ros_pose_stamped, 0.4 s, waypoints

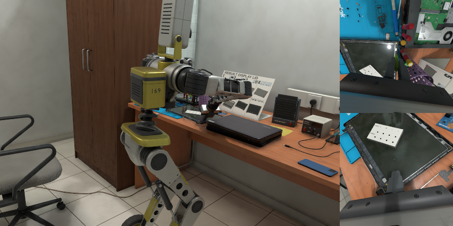R 427 200 772, 13 63 -77, 98 -21 -1, 0. L 510 506 879, 15 -3 -99, 99 6 15, 10. Base. Camera -632 -1185 1320, 48 83 -29, 87 -49 4
right_pose: {position: {x: 0.4267, y: 0.1996, z: 0.7719}, orientation: {x: -0.733, y: -0.589, z: -0.260, w: 0.218}}
right_gripper: {position: 0.0000}
left_pose: {position: {x: 0.5097, y: 0.5058, z: 0.8794}, orientation: {x: 0.686, y: 0.724, z: 0.040, w: 0.063}}
left_gripper: {position: 0.0102}
base: {forward: 0.0000, left: 0.0000, turn_left: 0.000}

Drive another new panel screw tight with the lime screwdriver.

right_pose: {position: {x: 0.4268, y: 0.1993, z: 0.7696}, orientation: {x: -0.734, y: -0.589, z: -0.259, w: 0.217}}
left_pose: {position: {x: 0.5096, y: 0.5055, z: 0.8788}, orientation: {x: 0.267, y: 0.961, z: 0.007, w: 0.076}}
left_gripper: {position: 0.0002}
